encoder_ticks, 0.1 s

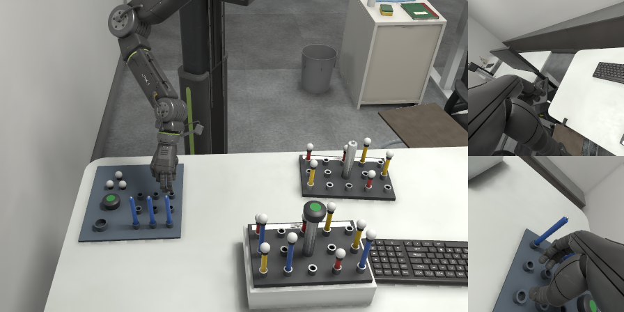R joints -56 19 35 105 7 -45 68, 102 -552 74, -1 3 -100, 27 -96 -3, 34, tips 12 16 105, 20 62 106, 6 62 105, -9 34 56, -18 33 50. L joints 124 3 -99 70 90 -81 67, 565 -67 613, 0 0 -100, -100 0 0, 81, tips 13 10 103, 18 -89 104, 3 -90 105, -11 -90 102, -24 -88 86. Torso joints 862. Base. Camera 677 -1301 957, -35 68 -64, 89 46 1
1408,2268,2441,3247,2132,1538,2817,34,12,16,105,20,62,106,6,62,105,-9,34,56,-18,33,50,3461,2087,926,2846,3077,1127,2809,81,13,10,103,18,-89,104,3,-90,105,-11,-90,102,-24,-88,86,862,0,0,2048

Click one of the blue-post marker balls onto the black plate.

1391,2189,2500,3194,2129,1592,2817,34,12,16,105,20,62,105,6,62,105,-9,33,55,-18,33,50,3461,2087,926,2846,3076,1128,2809,81,13,10,103,18,-89,104,3,-90,105,-11,-90,102,-24,-88,86,862,0,0,2048
